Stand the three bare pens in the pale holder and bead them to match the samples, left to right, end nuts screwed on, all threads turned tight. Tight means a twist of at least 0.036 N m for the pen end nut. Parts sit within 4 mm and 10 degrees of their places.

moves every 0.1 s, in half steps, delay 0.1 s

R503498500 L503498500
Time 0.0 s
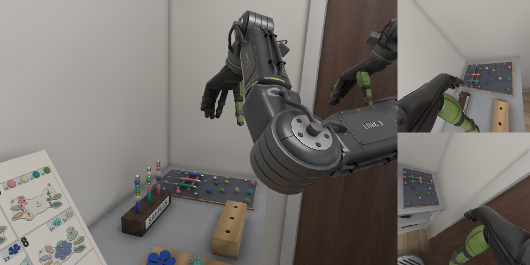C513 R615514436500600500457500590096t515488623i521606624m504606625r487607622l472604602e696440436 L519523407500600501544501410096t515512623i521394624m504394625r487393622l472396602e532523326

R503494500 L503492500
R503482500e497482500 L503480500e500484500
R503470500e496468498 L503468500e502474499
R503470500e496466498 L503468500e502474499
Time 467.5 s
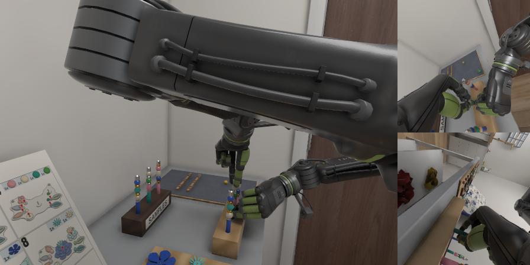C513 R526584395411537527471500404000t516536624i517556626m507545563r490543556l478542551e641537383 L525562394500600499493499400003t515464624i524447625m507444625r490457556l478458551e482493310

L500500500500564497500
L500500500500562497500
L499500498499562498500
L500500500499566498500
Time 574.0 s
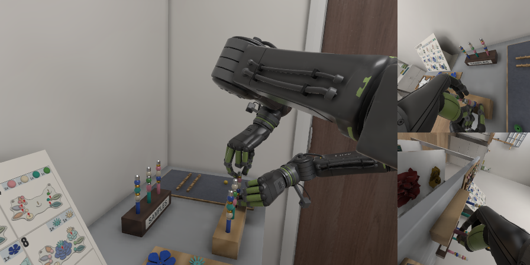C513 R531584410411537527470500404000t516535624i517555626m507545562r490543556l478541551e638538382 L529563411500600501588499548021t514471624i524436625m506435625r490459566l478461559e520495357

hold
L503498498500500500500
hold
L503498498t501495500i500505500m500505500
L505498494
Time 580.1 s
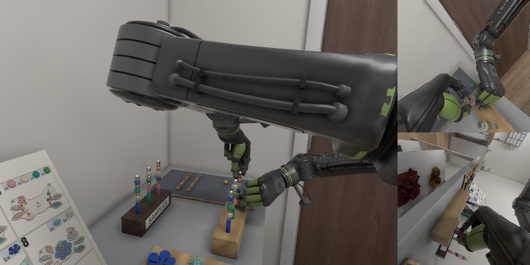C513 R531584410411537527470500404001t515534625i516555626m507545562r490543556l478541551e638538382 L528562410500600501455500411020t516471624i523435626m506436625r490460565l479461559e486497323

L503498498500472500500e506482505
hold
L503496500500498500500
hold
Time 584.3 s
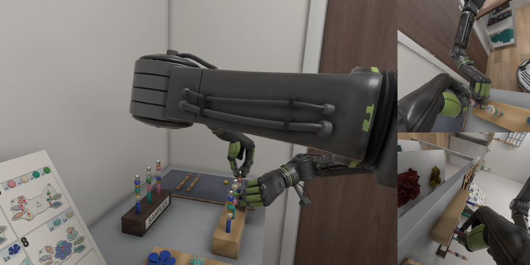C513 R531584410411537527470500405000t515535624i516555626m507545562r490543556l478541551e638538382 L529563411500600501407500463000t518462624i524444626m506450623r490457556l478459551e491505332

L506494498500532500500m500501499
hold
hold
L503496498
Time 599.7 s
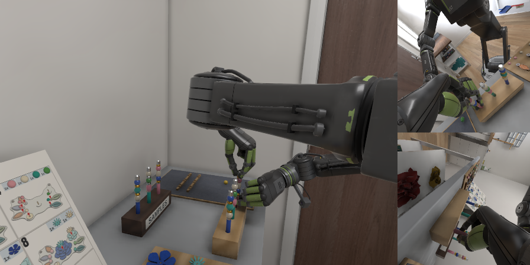C513 R531583410411537528470500405000t515536624i516556626m507545562r490543556l478541551e638538382 L528563410501600501410501543000t517460624i526443626m506451623r490457556l478458551e508509351

Rt500496500i500504499 Lt500504500i500496500m500495501
Rt500489500i499512499m500499503r500499502l500499501 Lt499509500i500491500m500487502r500501502l500501502
Rt500489500i499513499m500499504r500499504l500499503 L502498496t498510500i499492499m500485502r500501504l500501503
Rt500494500i499509500m500499508r500497505l501498506 Lt498506501i498496499m501489502r500503505l501503504
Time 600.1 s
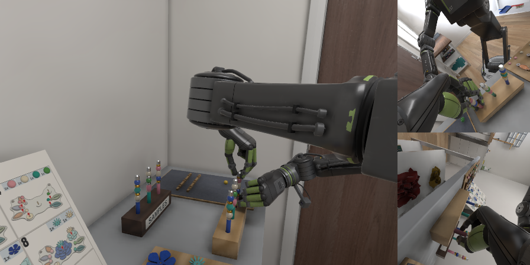C513 R531584410411537528470500405005t515533624i516559626m507545562r490543556l478541551e638538382 L529562410501600501410501543005t517463624i526440626m505448623r490457556l478458551e508509351

Rt500499500i500502500m500500505r500499506 Lt499502500i498501499m501496501r500501506l501501505
Rm500500506 Li499502500r500500504
Ri500498500m500499504r500501503l500500502 Lr500500504l500500503
Rr500500502l500500502 L503496498r500500502
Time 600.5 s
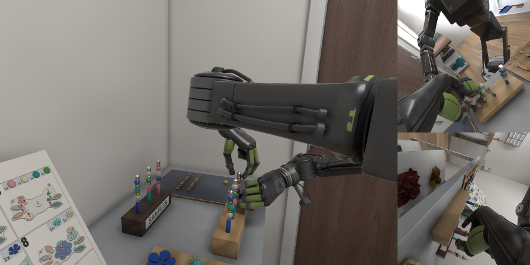C513 R531584410411537528470500404017t515525625i515570626m507544570r490540563l479539557e638538382 L528562410501600501410501543021t515471624i524435625m506435625r490459563l479461557e507509351

Rm499500502r500500502 L504494499r500500502l500500502
R506496495l500500502 L506488498
R511496495 L505478496r500500501
R524492492m500500501 L505464494
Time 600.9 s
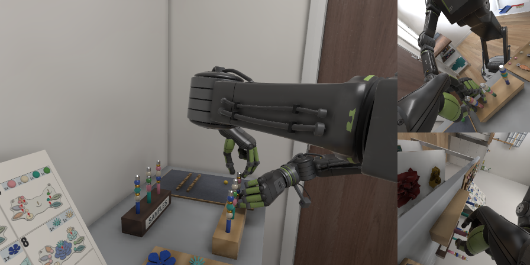C513 R531583410411537527470500404016t515525625i515569626m506543574r490541565l479539559e639538382 L529562410501600501410501543020t515471624i524436626m506435625r490459565l478461559e508508351

R541484488 L508452487
R553476484 L509460486501486502500
R556472482 L506480491498464501500
R541478485 L502494496500438500500e455498458
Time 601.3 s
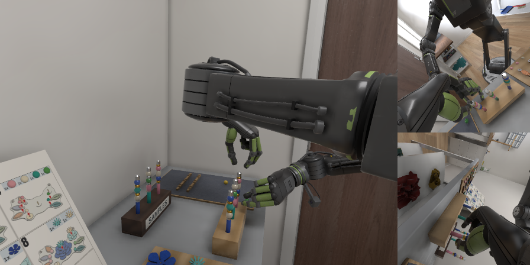C513 R538581408412537528470500405016t515525625i515569626m506543574r490541566l478539560e650536386 L530554409500600501408500539020t515471624i524436626m506435625r490459566l478461559e504505348

R517488493 L500500497500418500500
R503494498 L500500497500406500500e443488428
L500500497502402499500
L503496498502404499500
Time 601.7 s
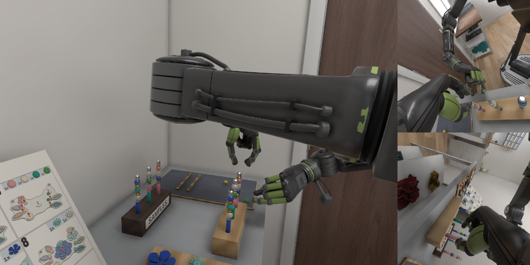C513 R543578406412538528470500405016t515525625i515569626m506543574r490541566l478539560e657534387 L530554409500600500401500483020t515471624i524436626m506435625r490459566l478461559e493503335

L504496499502406499500e472472444
L504498499503412500500e485456459
L503496498503422500500
L503498498500428500500
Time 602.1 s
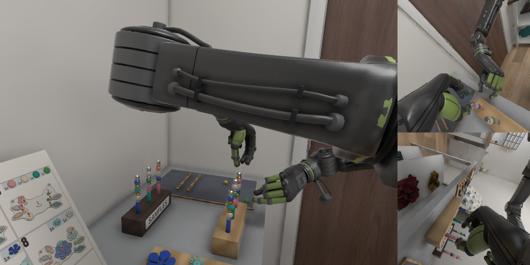C513 R543578406411537528470500405016t515525625i515569626m506543574r490541566l478539560e657534387 L529553409500600501435501424020t515471624i524436626m506435625r490459566l478461559e486497322

L502498499500430500500
L502496499500430500500e505494506
R503498498 L502496499500430500500e502518513
L502498499500422500500
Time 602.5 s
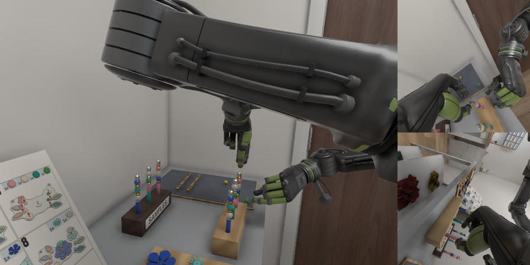C513 R543578406411537527470500404016t515525625i515569626m506543574r490541566l478539560e657535387 L530553409500600501483501402020t515471624i524436626m506435625r490459566l478461559e486492320

L503496500503412500500
L504496499503406500500
L504496499500404500500
L503496500498420501500
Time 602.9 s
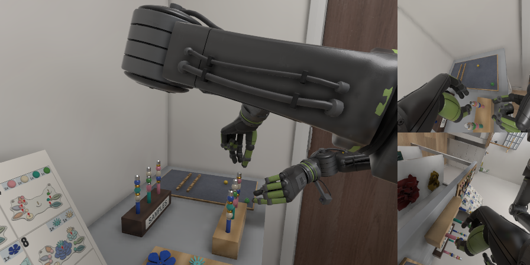C513 R543578406411538527470500405016t515525625i515569626m506543574r490541566l478539560e657535387 L530553408501600501545501411020t515471624i524436626m506435625r490459566l478461559e491492328

L502498499498442501500
L502498496498466501500e523494528
L502498496
hold
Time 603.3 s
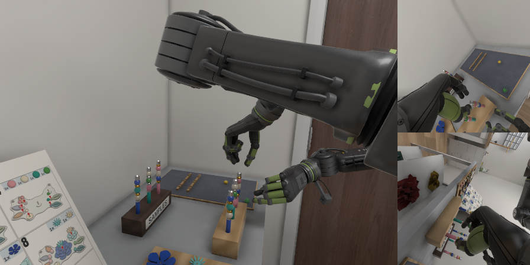C513 R543578406411538527470500405016t515525625i515569626m506543574r490541566l478539560e657535387 L530553409501600501580500440020t515471624i524436626m506435625r490459566l478461559e498491338

L503498498500500500500
L503498498
hold
L495510496
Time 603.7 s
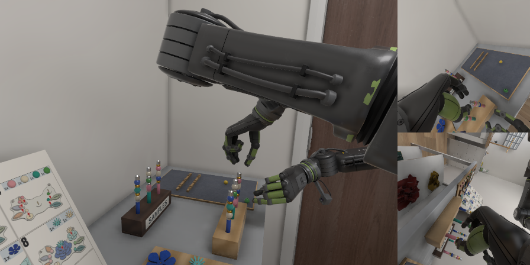C513 R543578406411538527470500404016t515525625i515569626m506543574r490541566l478539560e657534387 L530553409501600501580500440020t515471624i524436626m506435625r490459566l478461559e498490338

L488526494
L490534493
L496532495
L502524496
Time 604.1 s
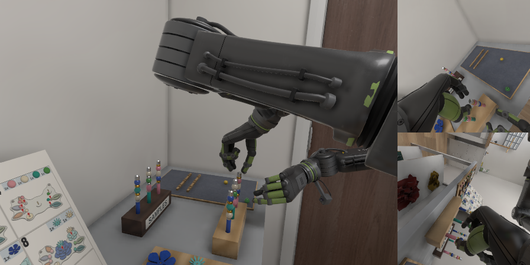C513 R543578406411538527470500405016t515525625i515569626m506543574r490541566l478539560e657534387 L527559408501600501580500440020t515471624i524436626m506435625r490459566l478461559e497493338

L504512499
L502504503
L499500506
L497498507
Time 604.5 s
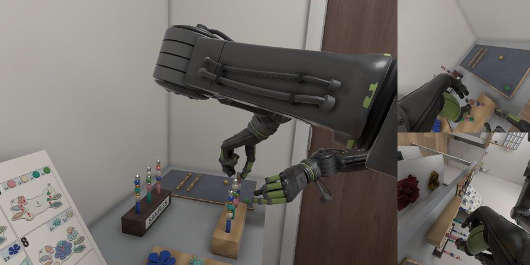C513 R543578406411537527470500404016t515525625i515569626m506543574r490541566l478539560e657534387 L527562408501600501580500440020t515471624i524436626m506435625r490459566l478461559e497495338

L499496508
L501496504e506494505
hold
hold
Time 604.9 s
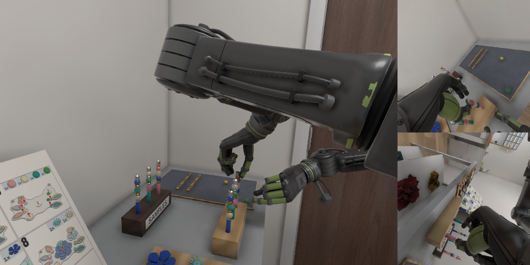C513 R543578406411538527470500404016t515525625i515569626m506543574r490541566l478539560e657535387 L527562410501600501580500440020t515471624i524436626m506435625r490459566l478461559e497495339

hold
hold
L500498500
hold
